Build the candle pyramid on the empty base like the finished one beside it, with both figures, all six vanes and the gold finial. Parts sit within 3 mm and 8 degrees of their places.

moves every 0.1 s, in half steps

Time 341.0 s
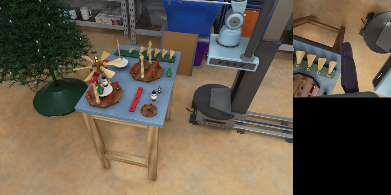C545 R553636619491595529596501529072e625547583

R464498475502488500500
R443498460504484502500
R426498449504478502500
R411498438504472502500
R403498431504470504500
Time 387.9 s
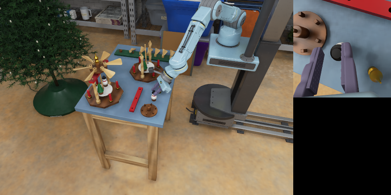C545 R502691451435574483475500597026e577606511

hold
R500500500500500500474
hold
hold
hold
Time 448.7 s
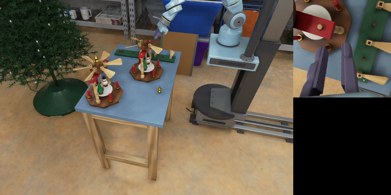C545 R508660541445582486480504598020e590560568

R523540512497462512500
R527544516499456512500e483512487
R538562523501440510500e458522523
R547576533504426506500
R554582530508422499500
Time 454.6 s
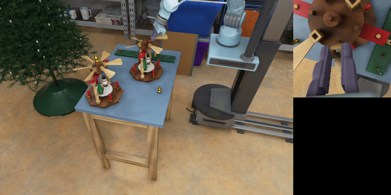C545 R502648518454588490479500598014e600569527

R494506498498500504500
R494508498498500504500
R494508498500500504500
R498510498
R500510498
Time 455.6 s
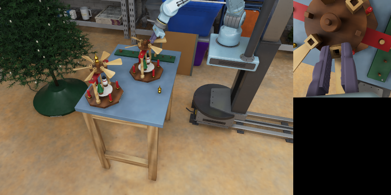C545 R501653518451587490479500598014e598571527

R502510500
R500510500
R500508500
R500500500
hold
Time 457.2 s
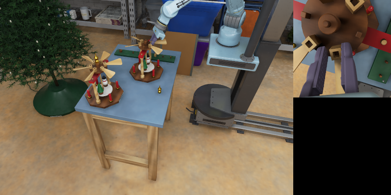C545 R501654518451587490479500598020e598571527

R507468512500498500500
R518472533500486500500
R526486556500474500500
R532494576498466500500
R536500584498460500500
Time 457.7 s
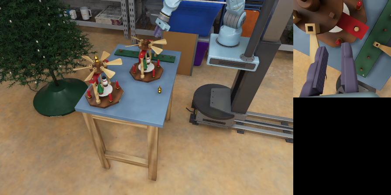C545 R508649532454586479459500591020e599562542

R526518576498458500500
R508542558498460500500
R498558548500460500500
R492572549500456500500
R484592549500452500500
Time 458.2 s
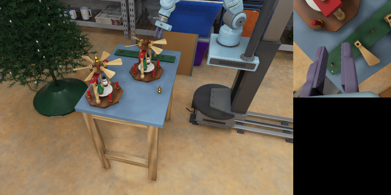C545 R509664547465586463427500568020e588562562

R477604548498450500500
R479604548498450500500e403574541
R481592546498454500500
R485582537500460500500
R488562531500470500500
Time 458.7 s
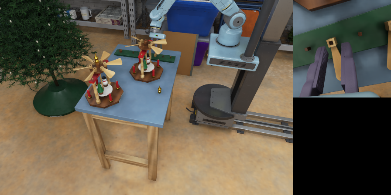C545 R504689559484586451405500532020e564581573

R492544523500478500500
R497524512500488500500
hold
hold
hold
hold
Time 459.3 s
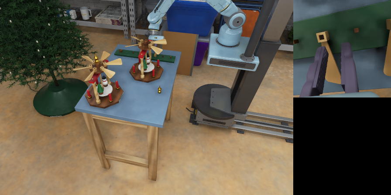C545 R503694562488586450403500524020e559587576

R509506485500500502505
R516514473
R518518469500502502500
R516522477500502502500
R511524487
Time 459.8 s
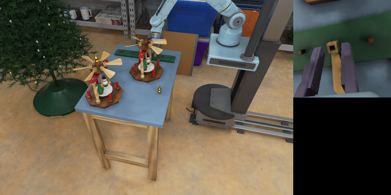C545 R506698556486585450403499525025e559587574

R506524494
R502516498
hold
hold
hold
R500500500500500500475
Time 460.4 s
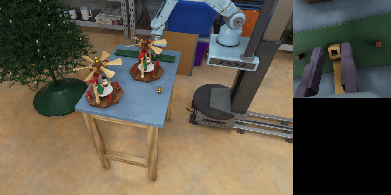C545 R507701555486585450403499525025e558589574

hold
hold
hold
hold
hold
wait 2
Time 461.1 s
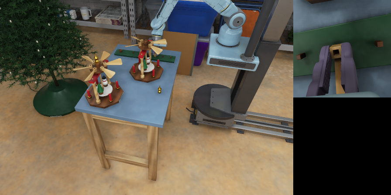C545 R507701555486585450403499525014e558589574

R496486500
R496470500
R492458499
R485450493
R483436485502502500500
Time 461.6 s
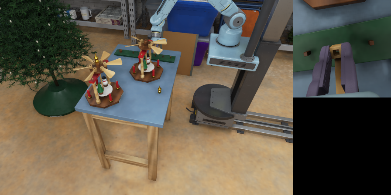C545 R506693554486585450403499525014e561584573

R479422482
R472408480502502500500
R468400478502502498500
R468396476502502498500
R468396476502504498500
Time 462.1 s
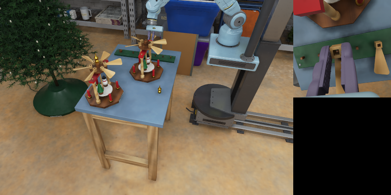C545 R498667549486587452404499527014e571574567

R470398474502504498500
R471402466502502500500
R484424441504502500500
R498456418504504498500
R505480411
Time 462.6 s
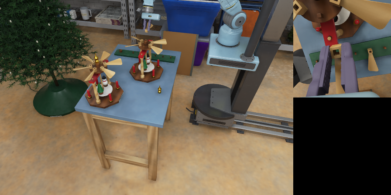C545 R493645535486588455405500530014e576571560

R511500427500502500500
R509516455
R505526482
R500518498
hold
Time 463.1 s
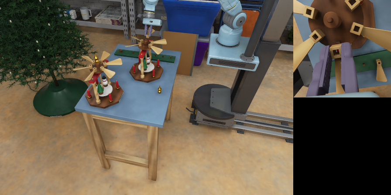C545 R495648524485588455405500531014e577572555

R500500500
hold
R500502500
R500504498
R500508496498500500500
R500510496
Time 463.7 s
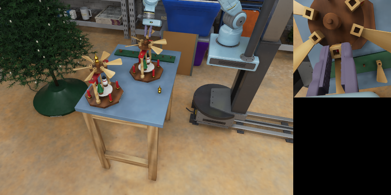C545 R495649524485588455405500531014e577572555

R500510498498500500500
R502510498
R502510498498500500500
R500510498
R500510500
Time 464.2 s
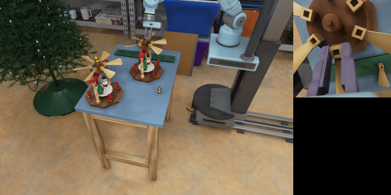C545 R495652523485587453405500531014e576573555

R500510500
R498508500500498500500
R498510500
R498510500500496500500
R500510500
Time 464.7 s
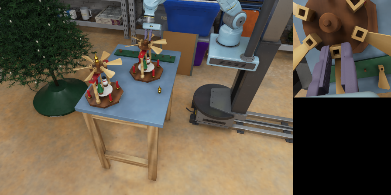C545 R495654523486587453404500529014e574574555

R498510500500498500500
R500508500500498500500
R500500500500500500500
hold
hold
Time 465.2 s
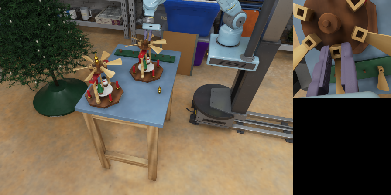C545 R494655523486587452404500528014e574574555

hold
hold
hold
R500500500502500500510
R500500500502500500506
hold
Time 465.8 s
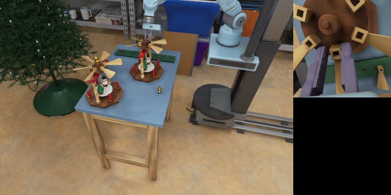C545 R494655523486587453404500528020e574574555

hold
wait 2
R500482504
R499466514
R497468542504500500500
R493478573508500497500
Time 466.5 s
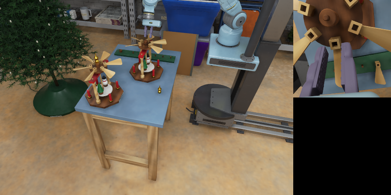C545 R494650527486588454404500528020e575572557

R491482599512498495500
R491486615514498495500
R491498621518498495500
R489516621520498495500
R488550603520498495500
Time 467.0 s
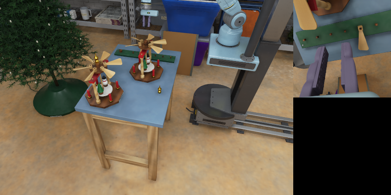C545 R492648558491594467404500527020e572573566

R486584579522498494500
R487610547520498497500
R488620521518498497500
R486620507518498497500
R482618495518498497500
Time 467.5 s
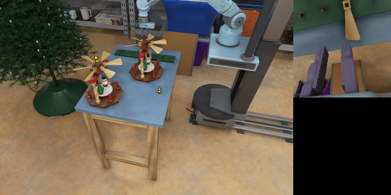C545 R488676570496599484403500525020e560587564

R472598480516500497500
R461568467512500497500
R466544468508500497500
R474526476506500500500
R487512487
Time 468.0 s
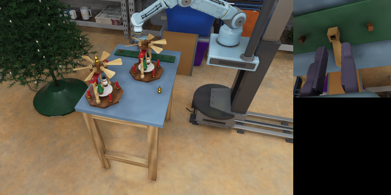C545 R480694564499600494403501525020e551605556

hold
R500500500500500500500
hold
R500502500500500500505
R504514502500500502500
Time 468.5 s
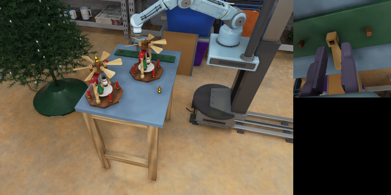C545 R479695563499600495403500524022e551605555

R508526499
R510530497
R506528498
R502516500
R500506500
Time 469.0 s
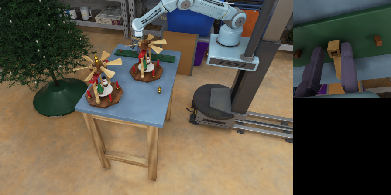C545 R481702563498600495403499524025e550608554

hold
hold
R500500500500500502475
hold
hold
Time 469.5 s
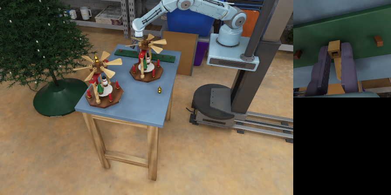C545 R481702563497600495403499524015e551607554

hold
R498500500
hold
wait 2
R498484500
R496468500500504500500
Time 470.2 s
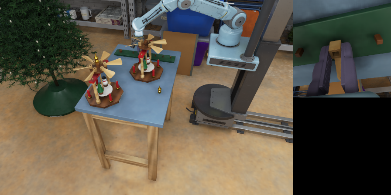C545 R481700563498600495403499525014e551607554

R494456500500514500500
R490446499500528500500
R488430497500548500500
R482414497502564500500
R482406497502572498500
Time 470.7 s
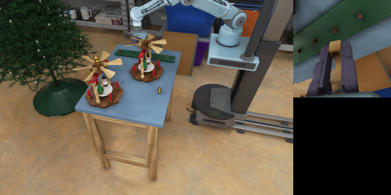C545 R478681562496600497421499562014e554600552

R482404497500574498500
R482404497500574498500
R482408497502572498500
R483416493502572500500
R487422485502572500500
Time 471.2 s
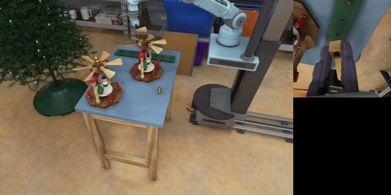C545 R473655561496600500479500598014e556597553

R492432477500570498500e495512490
R497450462500570498500e498520474
R504464446502570498500
R511478431502570500500
R516490417500576500500
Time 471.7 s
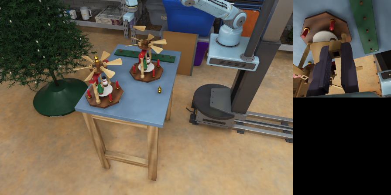C545 R474644547498600502544499590014e556600547

R519498406500576500500e512516447
R519500406500572500500e512520447
R521500408498570500500e511514457
R520500414498568500500
R520500414498568498500
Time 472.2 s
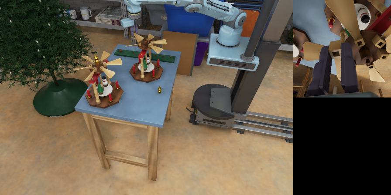C545 R480644522499600501590500543014e560604535

R522500414498570500500
R528500416500574500500
R533500431500568500500
R538502465498556500500
R544500495498544500500
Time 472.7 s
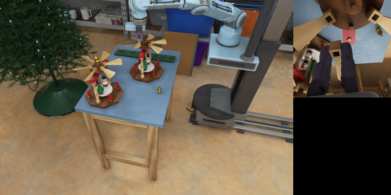C545 R488645505500600500599500484014e566604525

R541504507500536500500
R524518504502522500500
R512526503500508500500
R504516502500502500500
hold
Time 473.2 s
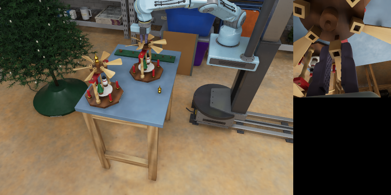C545 R493648506500600500595500470014e574598519

R498500500
hold
R500502500
R500506498502500500500
R498510496
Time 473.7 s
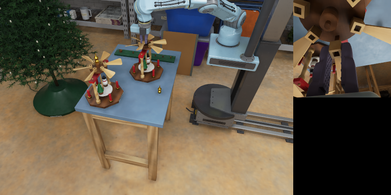C545 R493649506500600501595500470014e574599519

R498510496
R498510498502498498500
R498510498
R498512498
R500510500
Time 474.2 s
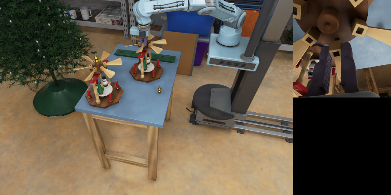C545 R493652505501600502596500471014e573601518

R500510500
R500512500
R500512500
R500512500
R500512500
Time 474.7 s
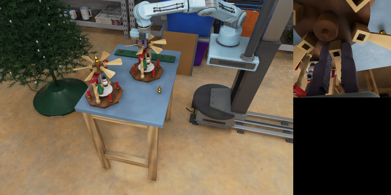C545 R493655505501600502596500471014e573602517

R500512500
R500508500
R500500500
hold
hold
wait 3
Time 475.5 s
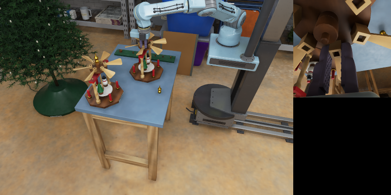C545 R493656505501600502596500471014e573603517

R500500500500500500510
R500500500500500500506
hold
hold
hold
hold
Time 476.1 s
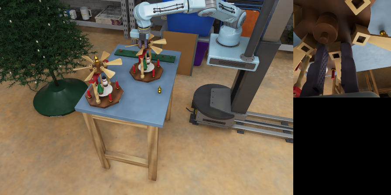C545 R493656505501600502596500471020e573603517

R502482500
R508466495502496500500
R519466481506476502500
R529476462510452501500
R540478447516434503500
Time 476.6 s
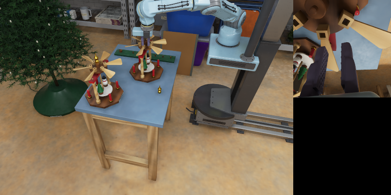C545 R497648500499600507600502495020e577600515

R546480440518424505500
R546492438520416505500
R538504447519418507500
R529524458517420509500e565492459
R524538466515422511500
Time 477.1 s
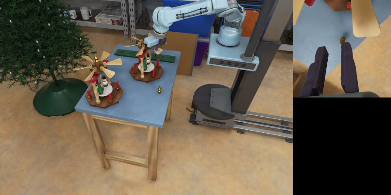C545 R508650485481597518575502566020e593598503

R514554475513424513500
R508564479509428513500
R507566483507430514500
R507564483505434516500
R507562483503438516500
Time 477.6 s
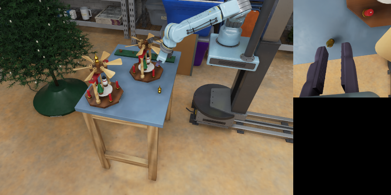C545 R510667480460591506518502598020e606598496

R505558484501442514500
R505552486499446512500
R505550486497450512500
R505548486497454510500
R505540488499458510500
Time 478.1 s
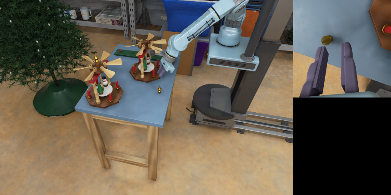C545 R512682476452586483471502596020e602592501

R505534488499462510500
R507534489497464508500
R505532492496468506500
R503524492498472506500
R504516494498482504500
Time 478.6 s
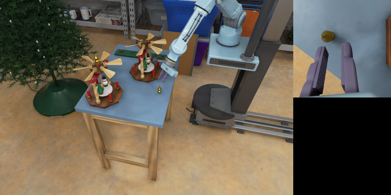C545 R513690473452582469446500584020e584588518

R502504496
R500498498500498500500
hold
hold
hold
hold
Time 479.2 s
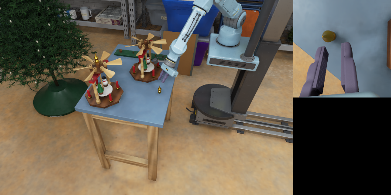C545 R513690473453582467443500582020e582588521

R493504484500500500512
R484506471
R486514469500500500500
R488518477
R493524486
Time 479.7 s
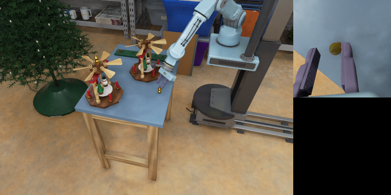C545 R510693467453582467443500582032e583593514

R499528492
R500530498
R500530498
R502528500
R502528500
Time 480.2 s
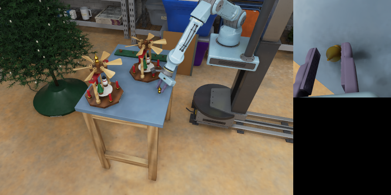C545 R510701466453582467443500582032e579598514

R500524500
R500522498
hold
R500504500
hold
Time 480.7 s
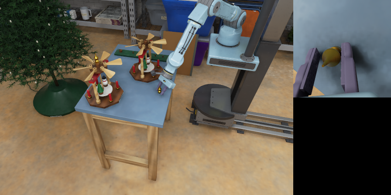C545 R510705466453582467443500582032e576601515

hold
R500500500500500500468
hold
hold
hold
hold
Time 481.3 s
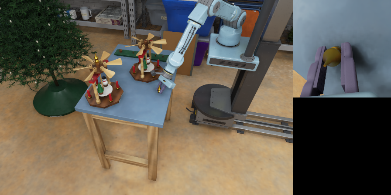C545 R510705466453582467443500582020e576601515

hold
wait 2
R500486500
R502472502
R511464507
R523462516
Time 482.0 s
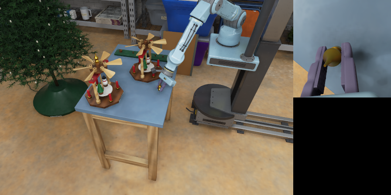C545 R511700467453582467443500582019e578597515

R536450527500502500500
R545436535
R537416533500504500500
R522402528
R514392521502504500500
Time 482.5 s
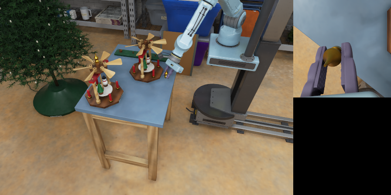C545 R520680474452582468445500583019e591579521

R505388520502504500500e599454483
R499388520500504500500e576460500
R490390533500506500500e559462514
R479402546e534466526
R465420563500504500500
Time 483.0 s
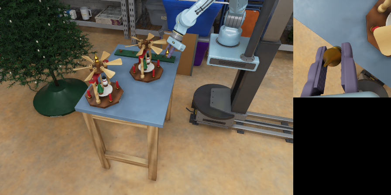C545 R519651483451582470448500585019e610568523

R452444578500504498500
R442468589500504498500
R437488591500504500500
R436498587500504500500
R444502578
